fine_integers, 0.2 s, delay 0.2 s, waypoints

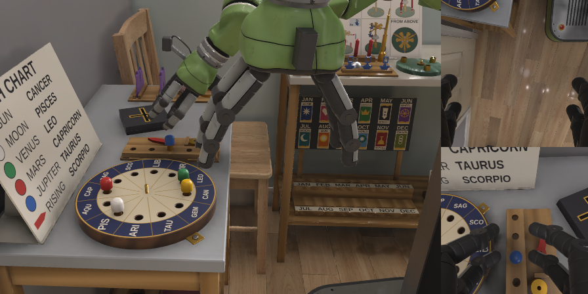R 568 -133 102, 62 -11 -78, -18 -98 0, 33, tips 18 -24 147, 18 24 146, -18 24 146, -18 -25 147. L 452 312 255, 6 -6 -100, -100 2 -6, 126, tips 18 74 147, 18 -74 147, -18 -74 147, -18 74 147. Camera 563 709 474, -12 -87 -47, -99 13 0
56814,-13264,10244,28952,-2622,10295,3283,1842,-2445,14666,1842,2438,14637,-1842,2408,14632,-1842,-2474,14655,45190,31158,25478,21945,-22379,1312,12610,1842,7400,14657,1842,-7408,14653,-1843,-7408,14653,-1842,7408,14654

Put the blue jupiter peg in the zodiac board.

56792,-13303,9165,28940,-2667,10284,3332,1842,-2494,14664,1842,2446,14631,-1842,2417,14626,-1842,-2486,14650,45233,31164,25444,21836,-22570,1241,12610,1843,7402,14656,1842,-7410,14652,-1842,-7410,14652,-1842,7410,14652
